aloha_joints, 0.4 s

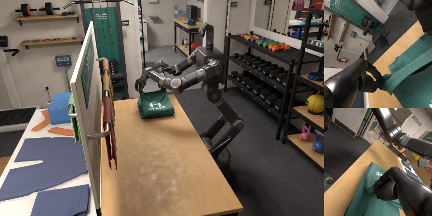R joints 42 33 -38 110 86 -80 -37, 381 -55 961, -1 19 -98, -3 98 19, 0, tips 14 42 124, 22 52 126, 3 48 125, -12 47 122, -28 49 109. L joints 70 11 -62 71 61 -66 -32, 596 -25 963, 31 14 -94, -24 97 6, 0, tips 15 -39 125, 22 -52 125, 9 -53 127, -12 -47 122, -28 -49 109. Torso joints 327. Base. Camera 626 2103 1837, -9 -89 -44, -99 12 -3
[1.214, 0.199, -1.079, 1.234, 1.071, -1.146, -0.565, 0.00, 0.015, -0.039, 0.125, 0.022, -0.052, 0.125, 0.009, -0.053, 0.127, -0.012, -0.047, 0.122, -0.028, -0.049, 0.109, 0.730, 0.574, -0.667, 1.928, 1.493, -1.399, -0.643, 0.00, 0.014, 0.042, 0.124, 0.022, 0.052, 0.126, 0.003, 0.048, 0.125, -0.012, 0.047, 0.122, -0.028, 0.049, 0.109, 0.327, 0.000, 0.000, 0.000]

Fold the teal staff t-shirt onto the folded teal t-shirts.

[1.230, 0.081, -1.147, 1.104, 0.995, -1.145, -0.555, 0.00, 0.022, -0.084, 0.097, 0.019, -0.031, 0.114, 0.005, -0.039, 0.118, -0.012, -0.047, 0.122, -0.027, -0.048, 0.109, 0.579, 0.640, -0.571, 1.869, 1.619, -1.316, -0.865, 0.00, 0.022, 0.083, 0.098, 0.018, 0.024, 0.111, 0.005, 0.038, 0.118, -0.012, 0.047, 0.122, -0.028, 0.049, 0.109, 0.327, 0.000, 0.000, 0.000]
